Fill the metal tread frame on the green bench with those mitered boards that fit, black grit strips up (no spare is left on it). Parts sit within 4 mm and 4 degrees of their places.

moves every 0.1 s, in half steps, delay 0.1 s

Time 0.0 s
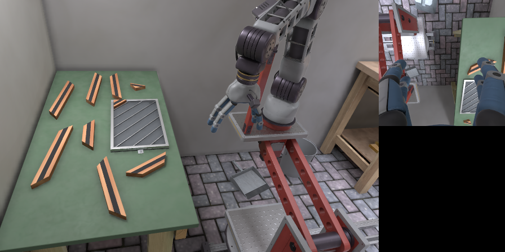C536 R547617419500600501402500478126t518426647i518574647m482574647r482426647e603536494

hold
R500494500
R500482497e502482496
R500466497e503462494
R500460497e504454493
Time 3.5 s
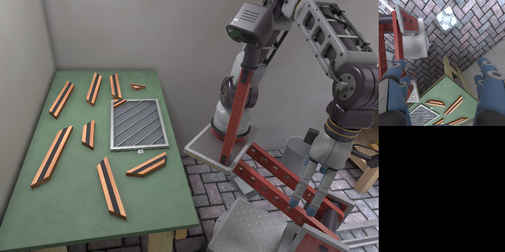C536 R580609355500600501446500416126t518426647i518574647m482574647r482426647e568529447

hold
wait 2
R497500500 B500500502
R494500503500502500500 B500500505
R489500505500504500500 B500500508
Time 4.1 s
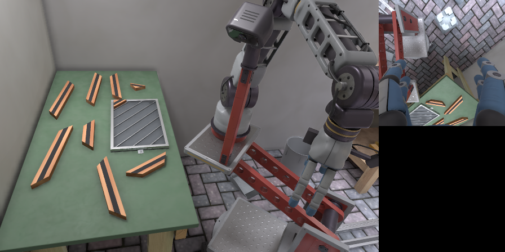C536 R580609355500600501446500416126t518426647i518574647m482574647r482426647e568529448

R487500507500504500500 B500500510
R484500507500504500500 B500500512
R483500508500506500500 B500500514
R480500511500508500500 B500500515
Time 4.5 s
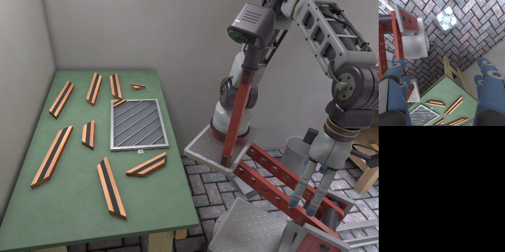C536 R580609355500600500446500416126t518426647i518574647m482574647r482426647e567528447

R478500512500508500500 B500500516
R476500512500506500500 B500500517
R476500512500506500500 B500500519
R476500512500508500500 B500500519
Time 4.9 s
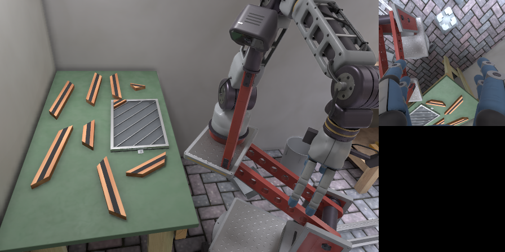C536 R580609355500600500446500416126t518426647i518574647m482574647r482426647e566527447

R477500511500508500500 B500500518
R478500512500506500500 B500500517
R478500512500506500500 B500500517
R480500511500506500500 B500500516
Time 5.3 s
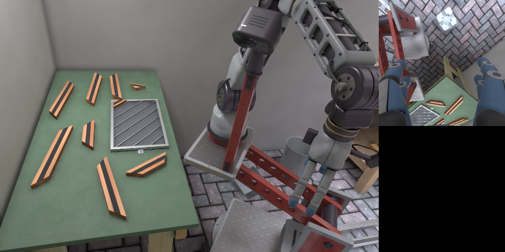C536 R580609355500600500446500416126t518426647i518574647m482574647r482426647e564526447

R483500508500506500500 B500500514
R486500508501504501500 B500500511
R487500507501504501500 B500500509
R490500504 B500500507
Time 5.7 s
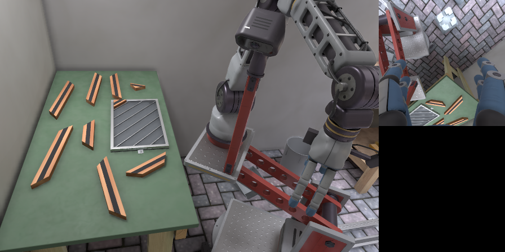C536 R580609355500600500446500416126t518426647i518574647m482574647r482426647e563525446

R494500503500502500500 B500500505
hold
hold
hold
R504488507t500503500i500497500m500497500r500503500
